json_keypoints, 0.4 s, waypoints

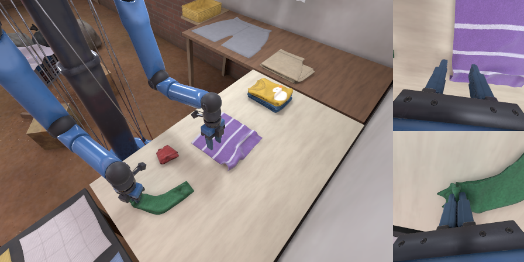R 445 -156 766, 0 -1 -100, 89 46 0, 7. L 521 227 852, 14 -1 -99, 1 100 -1, 42. Base. Camera 833 -165 1566, -46 42 -78, 70 72 -2
{"right": {"points": [444.4, -155.5, 886.4, 432.9, -162.5, 766.4, 456.6, -150.1, 766.4]}, "left": {"points": [504.7, 228.1, 970.9, 521.8, 258.4, 851.9, 521.0, 196.1, 852.3]}, "base": [0.0, 0.0, 0.000]}

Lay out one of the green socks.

{"right": {"points": [468.8, -136.4, 906.5, 444.2, -154.4, 789.7, 465.8, -140.7, 785.9]}, "left": {"points": [505.0, 227.9, 970.7, 522.1, 258.3, 851.7, 521.3, 196.0, 852.0]}, "base": [0.0, -0.2, 0.000]}
